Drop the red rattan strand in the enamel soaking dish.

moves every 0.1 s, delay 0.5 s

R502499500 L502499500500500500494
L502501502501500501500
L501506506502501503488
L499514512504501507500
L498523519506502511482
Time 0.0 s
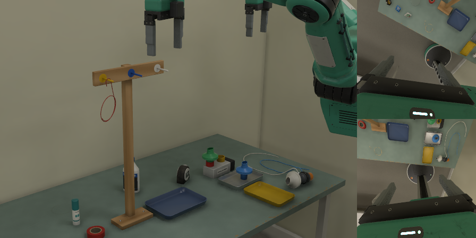C520 R572579675501600500553500585110e630536745 L496571557499600499552501585110e575532509

L497529525509502514500
L495532529510502516488
L494532530511502516500e498526483
L493531532512501516494
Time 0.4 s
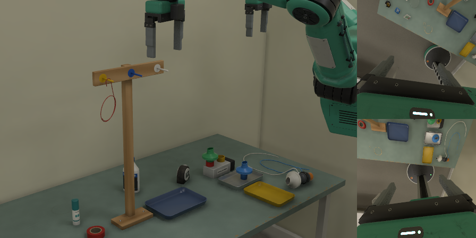C520 R572579675501600500553500585110e629536745 L496573558497600501553501585110e575533508

L492530532512500516500
L492529531512500516493
L492528531512499516500
L491527530512499516494
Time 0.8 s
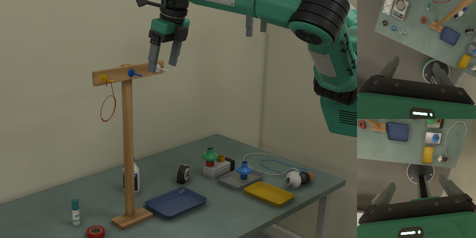C520 R572579674501600500553500585110e629536745 L493586568477596514555501583085e576542501

L490526530512498516500
L490526530512498516494
L490525529512497516500
L489523529512497516494
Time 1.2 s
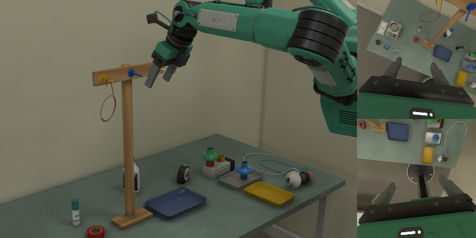C520 R572579675501600500553500585110e629536745 L489599581457585529556499583072e574552495

L488522528512497516500
L487521526513496516494
L487520525512495516500e479616512
L487517525512495516494e486609523
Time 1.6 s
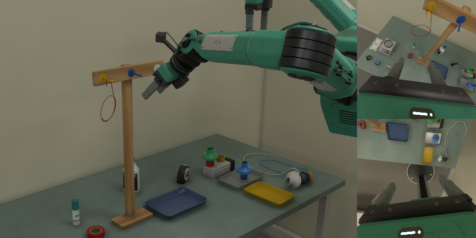C520 R572579675501600500553500585110e629536745 L485610594439567541554498584060e570560494

L488515527511494517500e492599530
L487515525511494517493e499592536
L485512523511494516500
L484511521510494516500
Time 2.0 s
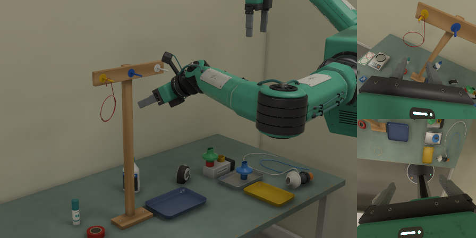C520 R572579674501600500553500585110e629536745 L479619606424544548551494586048e559590493

L484508518510493516500
L484505516509493515500
L486502512507495512500
L491499507504497508500
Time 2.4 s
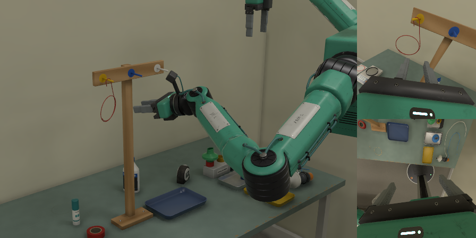C520 R572579675501600500553500585110e630536745 L473626616414518547547491588035e555631504

L496498503502498504500
L499498500501499502500
hold
hold
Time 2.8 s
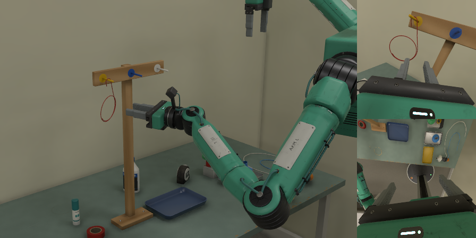C520 R572579674501600500553500585110e629536745 L466629624409493540541488590035e561661523

hold
hold
L502498501
L503497501
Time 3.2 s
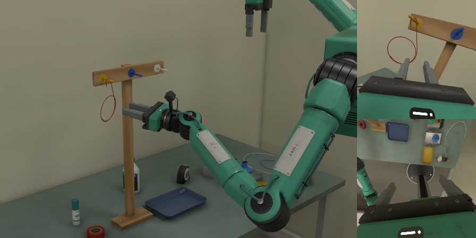C520 R572579674501600500553500585110e629536745 L463629625408487538540487591035e563668531

hold
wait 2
L498497501
L494495503
L487492505500499500500e487494508
